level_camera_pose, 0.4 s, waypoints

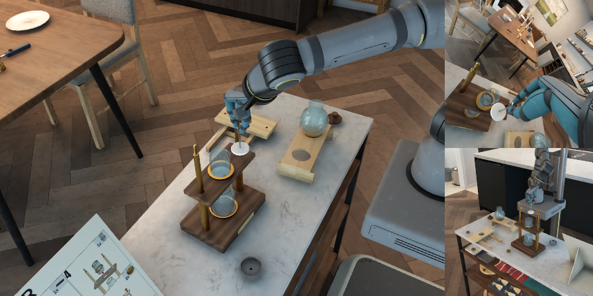R 4 545 638, 1 100 -1, -56 1 83, 3, tips 13 27 104, 13 47 105, 5 38 53. Base. Camera 843, -4 69 73, 100 5 0
R501636409501600499444501583003t500500500i500500500m500500500 B500500500

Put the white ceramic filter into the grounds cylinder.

R489639411500600500434500575000t501510497i502489496m500499501
